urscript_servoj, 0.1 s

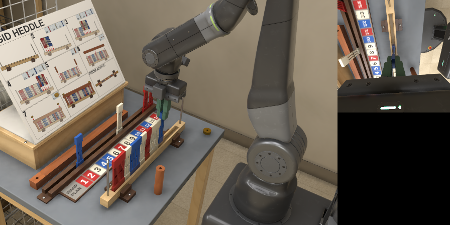R joints -1 21 110 0 49 -88, 406 -60 153, 0 0 -100, -100 1 0, 7. Torso joints 503. Base. Camera -11 744 801, 36 -73 -58, -86 -50 9
servoj([-0.0177, 0.3686, 1.9257, -0.0030, 0.8490, -1.5428])
rq_move(239)
set_torso([0.503])
set_base([0.000, 0.000, 0.0000])

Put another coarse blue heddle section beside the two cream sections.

servoj([-0.0174, 0.3813, 1.9298, -0.0028, 0.8322, -1.5433])
rq_move(255)
set_base([0.000, 0.000, -0.0004])
